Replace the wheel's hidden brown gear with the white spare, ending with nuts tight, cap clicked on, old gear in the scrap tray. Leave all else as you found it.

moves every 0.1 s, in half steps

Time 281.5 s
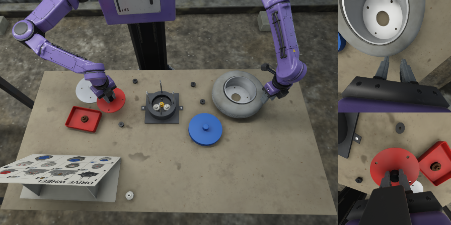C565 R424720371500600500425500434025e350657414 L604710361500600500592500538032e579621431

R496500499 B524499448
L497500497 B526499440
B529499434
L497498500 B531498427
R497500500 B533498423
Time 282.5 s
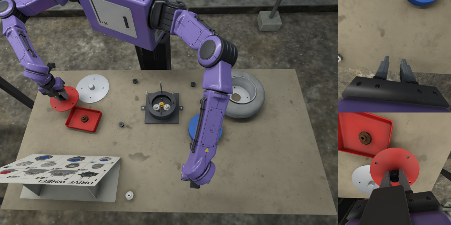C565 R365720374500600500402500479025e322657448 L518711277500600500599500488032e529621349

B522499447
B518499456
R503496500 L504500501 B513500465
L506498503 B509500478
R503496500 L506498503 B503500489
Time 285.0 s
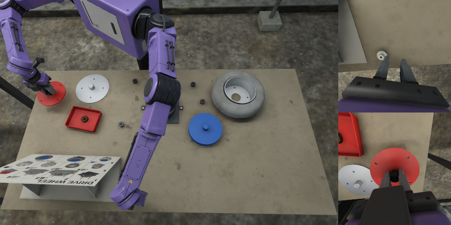C565 R347720381500600500400500496025e318657460 L461728261500600500596500471032e492630327

hold
hold
hold
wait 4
L483502501
L466506502
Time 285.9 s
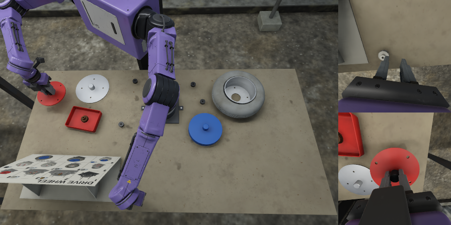C565 R347720381500600500400500496025e318657460 L460728261500600500596500471032e491631326

L449514503
L445524504
L458532502500498500500
L476536503
L492528500
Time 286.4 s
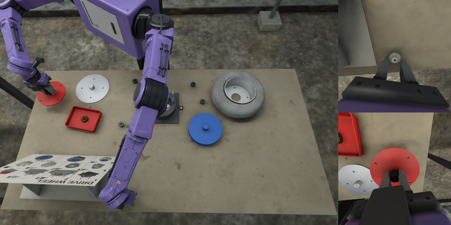C565 R347720381500600500400500496025e318657460 L451734261500600500596500471032e484635326

hold
L500506500
L499500501500500500468
hold
L500500500
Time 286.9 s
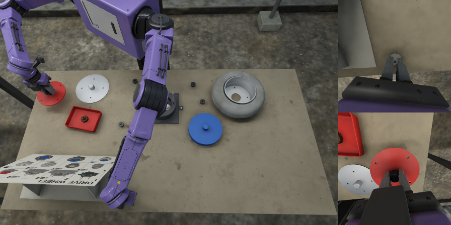C565 R347720382500600500400500496025e318657460 L451735262500600500596500471014e483637326

hold
L503498500
L506486500
L516472501
L538460499
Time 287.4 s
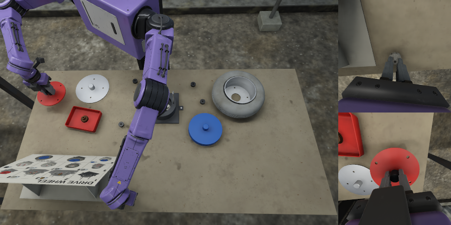C565 R347720381500600500400500496025e318657460 L452733261500600500596500471014e484636326

L562450500e557458506
L572432498500500500500e569450511
L566412498e570442518
L550390499e559436521
L537374501e548434524
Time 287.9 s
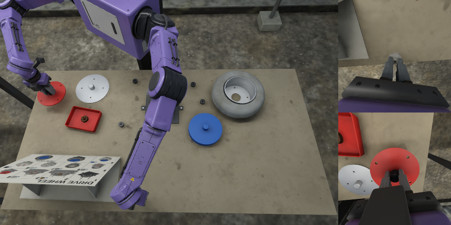C565 R347720381500600500400500496025e318657460 L464719261499600500596500471014e496625328

L528370501e540438525
L523376502e531446525
L517402502e522460520
L513428501
L507460501
